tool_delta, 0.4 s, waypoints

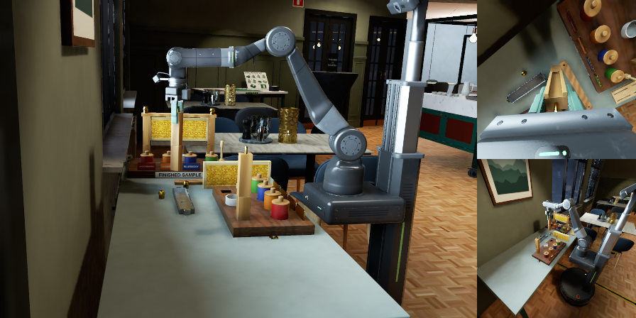R -217 245 1745, 0 100 0, 29 0 96, 36. Base. Camera 503, 1 22 98, 100 -4 0

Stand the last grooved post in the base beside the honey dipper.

R430474491500500422490 B500500500
